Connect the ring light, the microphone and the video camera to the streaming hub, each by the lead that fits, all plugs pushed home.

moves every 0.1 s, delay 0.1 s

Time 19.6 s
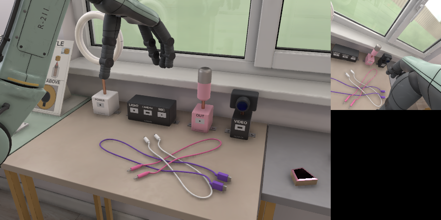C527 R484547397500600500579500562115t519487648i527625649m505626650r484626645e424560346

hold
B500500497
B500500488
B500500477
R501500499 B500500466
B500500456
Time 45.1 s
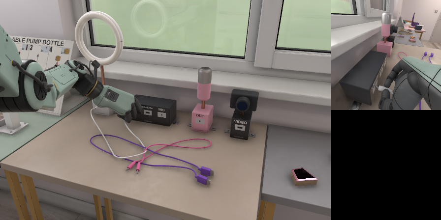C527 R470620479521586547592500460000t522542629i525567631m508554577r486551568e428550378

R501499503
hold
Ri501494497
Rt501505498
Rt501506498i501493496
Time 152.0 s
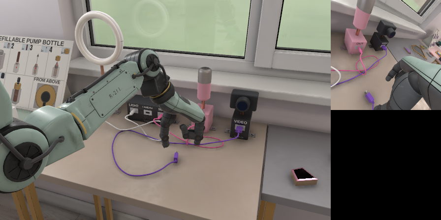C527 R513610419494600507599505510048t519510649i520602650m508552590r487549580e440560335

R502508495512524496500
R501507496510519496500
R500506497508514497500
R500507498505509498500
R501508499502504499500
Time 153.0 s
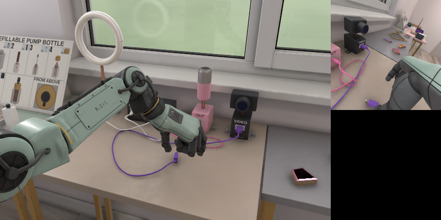C527 R514615417506597525597500476048t519510649i520602650m508552590r487549580e437561332

R506501502500497500500
R508502502500496500500
R509502502500496500500
R509503503500496500500
R508503502500496500500
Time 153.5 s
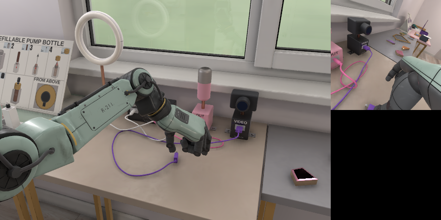C527 R518616419504597525599500483048t519510649i520602650m508552590r487549580e439561333

R506502501500497500500
R503502501
R501505501
R500507500
R500507500
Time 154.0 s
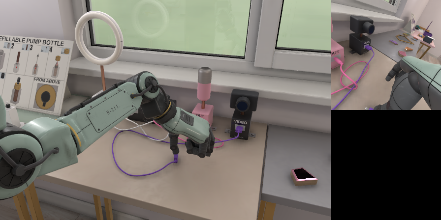C527 R520619419503597525599500485048t519510649i520602650m508552590r487549580e439560334

R500506500
R499505500500499500500
R498505500
R496504500500500499500
R495504500t500501500
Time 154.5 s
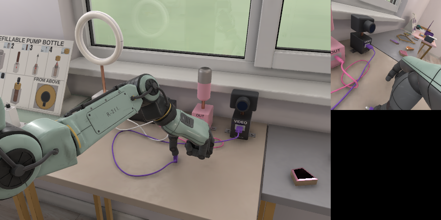C527 R519619420503597526599501486049t519509649i520602650m508552590r487549580e439561333

R495504500
R494503500t500503500
R494503500t500503500
R496504501
R497503500t499502500
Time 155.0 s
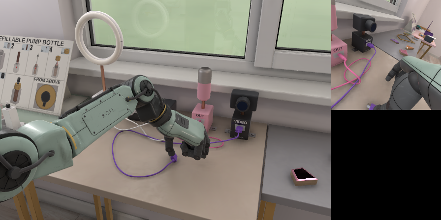C527 R516620420503597526599500486047t520511649i520602650m508552590r487549580e438561333

hold
R500503500t499501500
hold
hold
R500500499
R499498499t499501500
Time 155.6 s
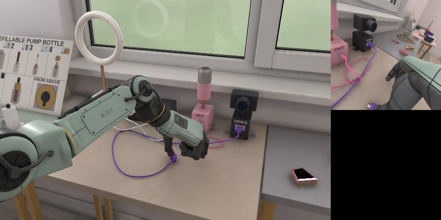C527 R516620420503597526599501486047t520511648i520602650m508552590r487549580e438561332

R500497500
R502495500t499500500
R504495500t500499500
R505498499
R505500499
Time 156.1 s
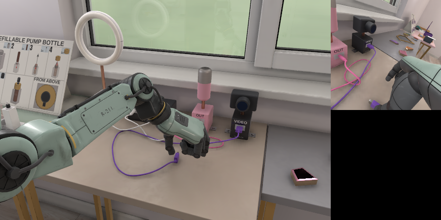C527 R517618420504597526599500486047t519511648i520602650m508552590r487549580e438561333

R504500499
hold
hold
R500500500
hold
R500500500500501499500
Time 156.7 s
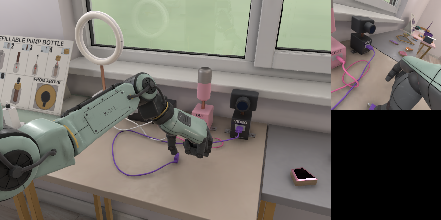C527 R518618420504597526599500486047t519511648i520602650m508552590r487549580e439561333

R501498499499503495500
R501497497498506491500
R501497496497508488500
R500498497497507488500
R500500499499504493500
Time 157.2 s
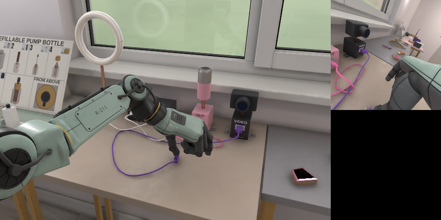C527 R520617418522595521596483476047t519511648i520602650m508552590r487549580e437561333

R501503500
R501504500
R500506500t501500500
R499506500
R499507500500500502500
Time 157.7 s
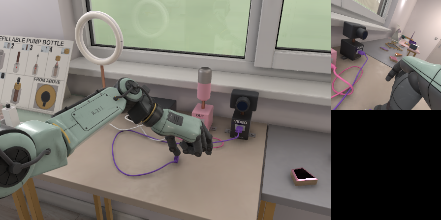C527 R520617418523595521595482475046t519512648i520602650m508552590r487549580e437561334

R499507500500500504500t501498501
R499508500501500506500
R498508501502500508500
R497509501502500509500t501494500
R497509501502500509500t500492500
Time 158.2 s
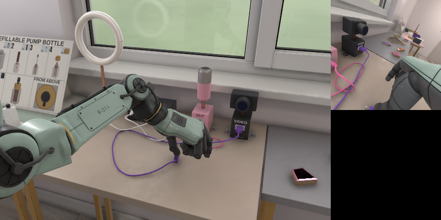C527 R518619418510596524597496475043t520515649i520602650m508552590r487549580e439560334

R497510500502500509500t500492500
R498507501502500507500
R498505500501500505500
Rt500502500
Rt500503500
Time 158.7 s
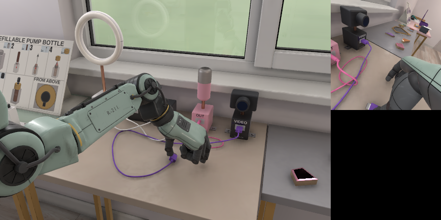C527 R516622419499596527596508475053t521506649i520602650m508552590r487549580e440560335

Rt499504500
Rt498505500
hold
Rt499504500
Rt499503500
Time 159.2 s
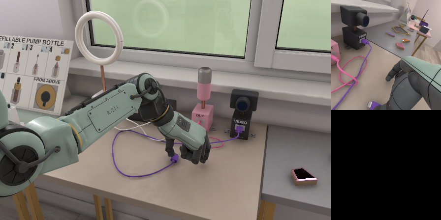C527 R516622419499596527596508475049t519510649i520602650m508552590r487549580e440560335

Rt499503500
hold
hold
hold
R500502500
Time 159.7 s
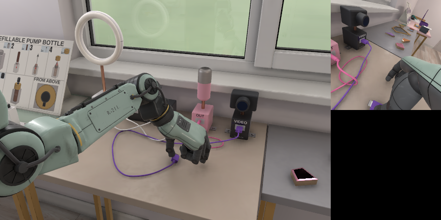C527 R516622419499596527596508475047t519511649i520602650m508552590r487549580e440560335

R500503500
R500503500
R501503500
R501503500500500499500t500501500
R500502500
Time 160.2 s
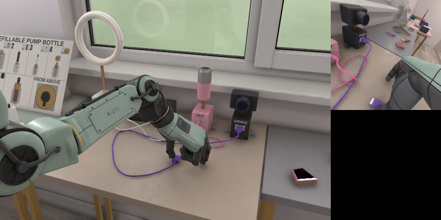C527 R517623419499596527596508475047t519512649i520602650m508552590r487549580e440560335

R500502500t501500500
R500502500500500499500
hold
hold
hold
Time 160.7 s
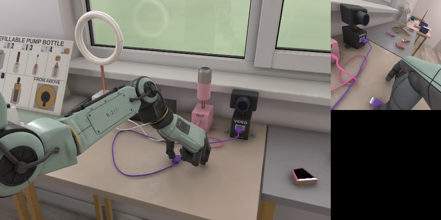C527 R517623419500596527597507475047t519511648i520602650m508552590r487549580e440560335

Rt500500501
hold
R500500501t501502497i500496494
R500497500t501507490i501493489
R500493500t502511482i502491484
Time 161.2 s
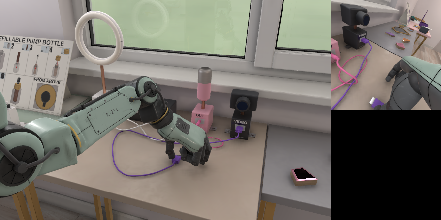C527 R517623419500596527597507475041t520514645i520596644m508552590r487549580e440560335

R499491500500501499500t502509484i502492487
R496492500502502499500t501508490i501491492
R492494498503503499500t500508496i501491497
R489497497504504498500t500509499i501495500
R488501497505505498500t500504500
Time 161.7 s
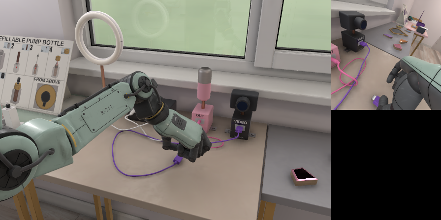C527 R514619418504595531595506471019t522529629i523582630m508552590r487549580e437561332

R488504498505505498500t500498499i500497499m500500499r500500499
R488507498505505498500t500496500i500498500m499500500r500499500
R489508499505504498500t500501500i500498500m500500501r500500501
R492508498503503499500t500504500m500500501r500500501
R494507499502502500500t500501500
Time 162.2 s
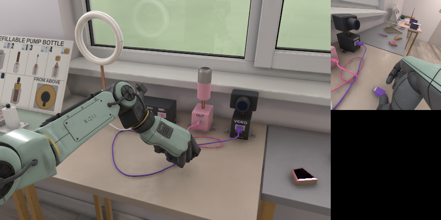C527 R508622417510592538593505463017t522531629i523580630m508552590r487548580e433562327

R497505500502502500500t500501499i500497499m500500498r500500499
R499503500t500501500i500500501m500500499
Ri500499500
Ri500501500m500500501
Rr500500501
hold
R502501502502501503500
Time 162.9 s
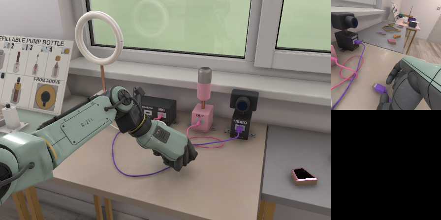C527 R507624417511591540592506462015t522532628i523580630m508552589r487548580e433562326

R506504505506504510500
R508506506507504513500
R506506504505503509500
R503505501502502504500
R500504500
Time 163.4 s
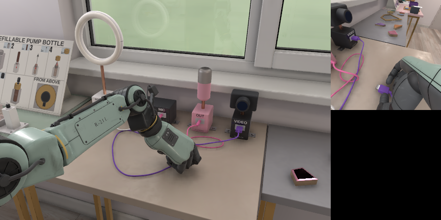C527 R509626420499588547588523458015t522532628i523580630m508552589r487548580e436561329

R499503500500500500500
R500503500
hold
hold
hold
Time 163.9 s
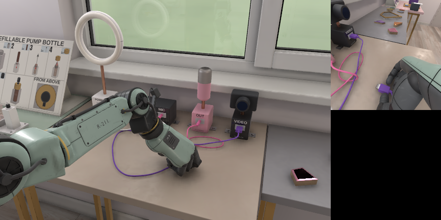C527 R509628420499588547588524458015t522532628i523580630m508552589r487548580e436561330

Rt500501500i500498500
Rt500505500i500495500
hold
Ri500495500
Rt500502500i500495500
Ri501495500
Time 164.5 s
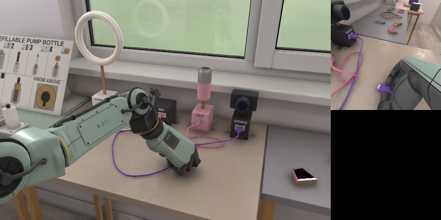C527 R509628420499588547588524458007t522537629i524574631m508552589r487548580e436561330

Rt500498500i500499500
R500501500t500500499i500499499m500500498r500500498
R500502500m500500496r500500496
Rt500503499i500498499
Rm500500496r500500497
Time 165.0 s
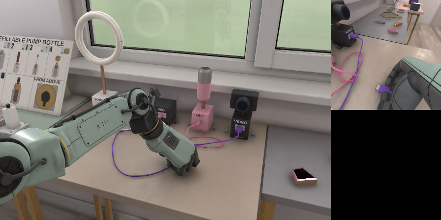C527 R509628420499588547588523458006t522537628i524572630m508552587r487548577e436561330

R500501500r500501497
R500502500m500500498
hold
Rm500500499
hold
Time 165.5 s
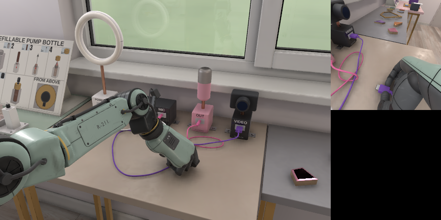C527 R509628420499588547588523458006t522537628i524572630m508552583r487549574e436561330

R500502500
R500503500499500498500
R500503500498500495500
R499502500497500494500
R499503500496500494500
R500503500496500494500
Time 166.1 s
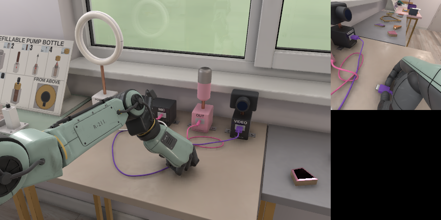C527 R509629420506589544589515457006t522537628i524571630m508552583r487549574e436561330

R500503499497500494500
R500502499498500496500
R500502500499500498500
hold
hold
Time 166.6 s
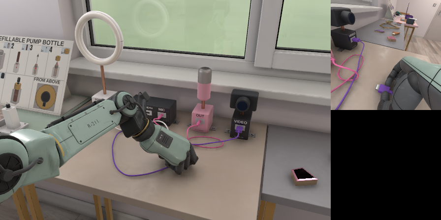C527 R509629420513590541590507457006t522537628i524572630m508552583r487549574e435561331

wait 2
Rt500501500i500499500
hold
R500501499t500499500i500501500
hold
Rt500499500i500501500
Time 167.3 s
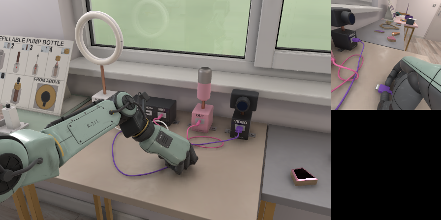C527 R509629420513590541590507457007t522536628i524572630m508552583r487549574e435561330

hold
hold
hold
hold
hold
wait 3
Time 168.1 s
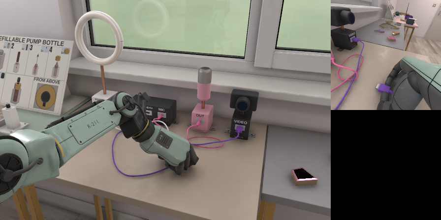C527 R509629420513590541590507457008t522536628i524573630m508552583r487549574e435561330

Rm500500507r500499506
Rt500502499i500498499m500500506r500499505
Rm500500501r500500501
Rm500500497r500500497
Ri500498500m500500496r500500497
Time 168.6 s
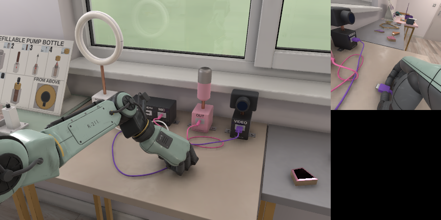C527 R509629420513590541590507457007t522537628i524573630m508552587r487549577e435561330

R500501500t500501500r500501497
Rm500501498
hold
hold
hold
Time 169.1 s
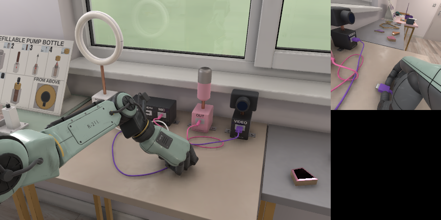C527 R509629420513590541590507457007t522537628i524573630m508553583r487550574e435561330

R500496500t500502499i500498499
R500491501t500505498i501495497m500500499r500500499
R498486504t501508497i502492496m500500497r500501497
R495484508m500500496
R489483518500499499500t501509497i501492497r500501497
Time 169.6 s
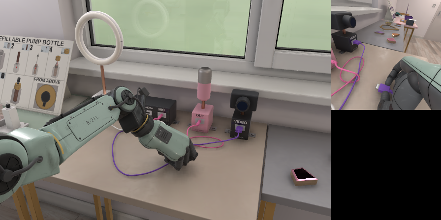C527 R508624421513590541590507457006t522537628i525572630m508553580r487551571e435561331

R482484528499499499500m500500497r500501497
R475485540499498498500m500501497
R469486550499497498500t502510496i502491496
R467488553498497498500t501509496i501492496r500500499
R467489553498497497500t502511495i502490495
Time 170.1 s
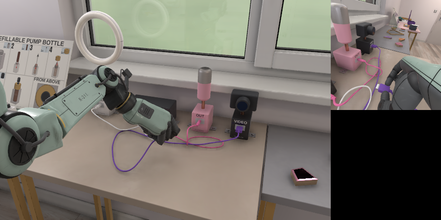C527 R494616444515591539592502460006t522538628i524572630m508554576r487551568e435558347

R469490551499497497500t501510496i501491496
R473491547t501509496
R481494538500499500500i502491496
R489496528500499500500t502512495i502489494
R496498519500499500500t502514494i502487493
